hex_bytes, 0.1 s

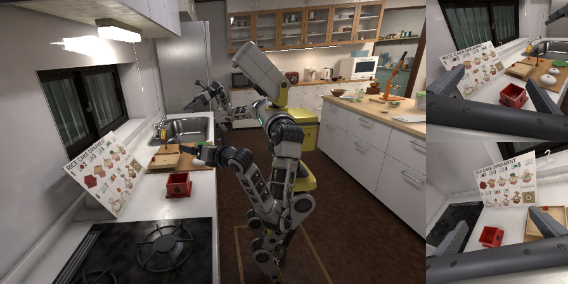R -152 253 1120, -78 40 -47, -41 24 88, 110. L -87 305 695, -71 7 70, 67 37 64, 110. Base. Camera 622, -3 38 92, 100 7 0

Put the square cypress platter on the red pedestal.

7AA8459537AB79986F000800800800800800800000800800800
